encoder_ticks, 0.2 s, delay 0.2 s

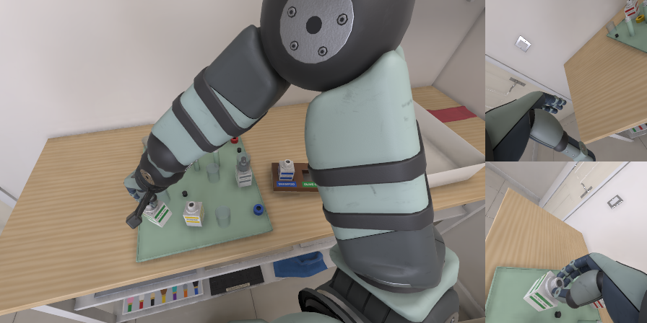R joints 152 -3 30 120 11 3 -5, 467 -11 151, 1 0 -100, 90 44 1, 12, tips 13 25 104, 20 51 106, 5 48 105, -8 34 53. L joints 158 -8 -42 124 -39 -5 -15, 457 327 203, 0 0 -100, -100 0 0, 81, tips 13 10 103, 18 -89 104, 3 -89 105, -11 -90 102. Torso joints 667. Base. Head -33 48. Camera 120 -41 598, 56 -36 -75, -54 -84 0
3783,2017,2394,3410,2171,2086,1995,12,13,25,104,20,51,106,5,48,105,-8,34,53,3845,1957,1571,3458,1604,1988,1880,81,13,10,103,18,-89,104,3,-89,105,-11,-90,102,667,0,0,2048,1674,2599

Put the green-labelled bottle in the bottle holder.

3874,2115,2308,3387,2201,1959,1988,0,14,42,99,18,41,101,4,40,101,-8,34,51,3844,1957,1572,3457,1604,1988,1881,81,13,10,103,18,-89,104,3,-89,105,-11,-90,102,667,0,0,2048,1674,2599
